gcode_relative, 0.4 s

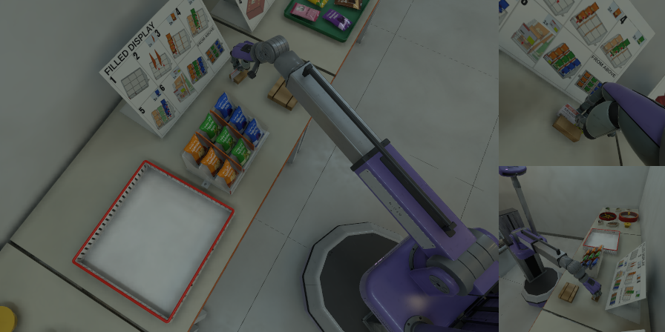R 934 57 53, 9 2 -100, 97 24 9, 0, tips 17 49 118, 22 62 122, 4 61 124, -9 31 78, -18 32 70. Base. Camera 319 489 1097, 27 -21 -94, -60 -80 1

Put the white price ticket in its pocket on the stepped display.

G91 G1 X-0.2 Y1.8 Z25.2 A0.1 B-0.6 C0.0 S0.1
